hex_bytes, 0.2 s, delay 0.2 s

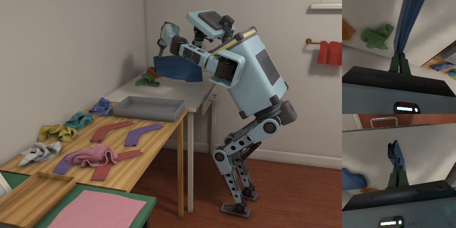R 171 481 2339, -11 99 1, -13 -1 -99, 4. L -88 474 2368, -32 95 3, -13 -1 -99, 5. Base. Camera 1489, -1 36 93, 100 2 0

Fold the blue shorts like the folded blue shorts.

8037FA7F7800800800FFF800800800800800800FFF800800800
